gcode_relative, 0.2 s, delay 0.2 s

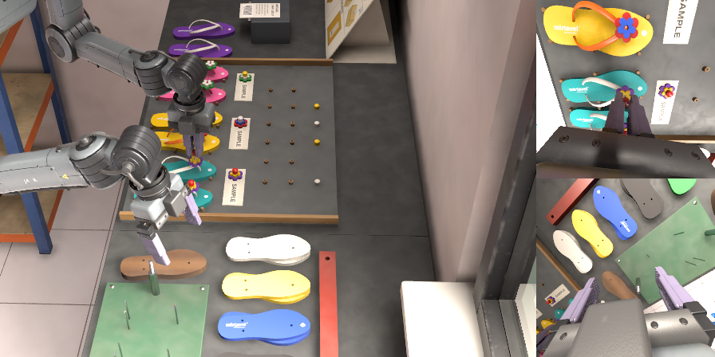R 545 -89 1005, 23 8 -97, 1 -100 -8, 94. L 352 239 888, 0 0 -100, 95 31 0, 11. Base. Camera 1195 -847 2080, -37 62 -69, 87 50 -1

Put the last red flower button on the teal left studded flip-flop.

T2 G91 G1 X0.0 Y-0.2 Z-3.6 A0.0 B0.0 C0.0 S0.0
